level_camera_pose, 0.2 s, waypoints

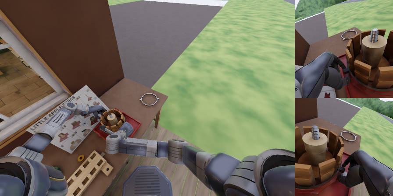R -164 676 279, -26 95 19, 53 -2 85, 14, tips 15 26 124, 15 68 125, 7 44 72, -10 40 64, -21 39 57. L -335 676 388, 31 94 -17, -54 3 -84, 14, tips 15 -27 124, 16 -68 125, 6 -44 72, -10 -40 63, -22 -40 56. Base. Camera 801, 0 76 65, 100 0 0
R459669320474595519553498585014t500500500i500500500m500500500r500500500l500500500 L416669347531594483446503416014t500500500i500500500m500500500r500500500l500500500 B500500500

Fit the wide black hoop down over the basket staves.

R459669320474595519553498585015m500500502r500500502l500500503 Li500501500m500500501r500500503l501501503
